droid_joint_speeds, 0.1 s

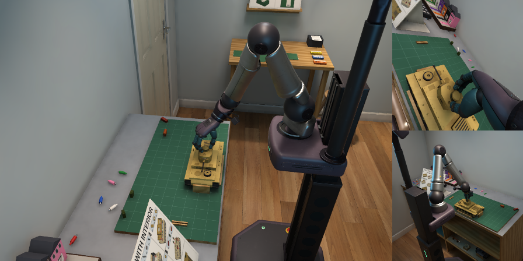R joints -29 34 -43 135 -70 -45 44, 413 25 143, 0 1 -100, 86 51 0, 29, tips 14 25 124, 24 69 125, 6 69 125, -10 43 56, -22 42 51. Torso joints 801. Base. Camera 291 1112 1010, 12 -81 -58, -99 -15 0

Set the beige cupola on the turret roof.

[-0.03, -0.15, -0.05, 0.01, -0.16, 0.08, 0.12, 0.67, 0.000, -0.011, -0.001, 0.000, 0.000, 0.000, 0.000, 0.000, 0.000, 0.000, 0.000, 0.000, 0.000, 0.000, 0.000, 0.000, 0.000, 0.000, 0.00]
